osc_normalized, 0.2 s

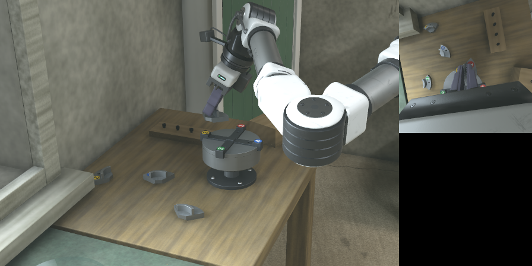R 653 -156 148, 42 -18 -89, -41 -91 -1, 8. Base. Camera 695 1112 687, -1 -90 -43, -100 3 -3

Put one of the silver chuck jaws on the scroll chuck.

[-0.202, 0.091, -0.014, -0.018, -0.043, 0.197, 1.00, 0.000, 0.000, 0.000]
